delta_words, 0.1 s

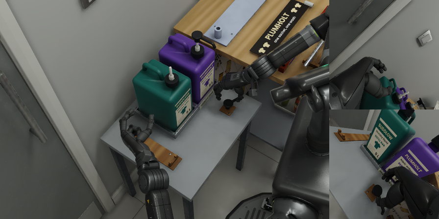R 141 1314 911, -3 100 -2, -96 -3 26, 58, tips 15 10 124, 24 83 126, 6 83 125, -10 40 66, -22 39 59. L -165 1067 686, 29 0 96, 96 0 -29, 50, tips 15 -14 124, 24 -79 126, 6 -80 126, -10 -40 66, -21 -39 60. Base. Camera 1397, -7 83 55, 100 8 0

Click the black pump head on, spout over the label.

R right 1 down 9 away 1t500500500r500500500l500500500 L right 0 open 1t500500500i500500500m500500500r500500500l500500500 B500500500
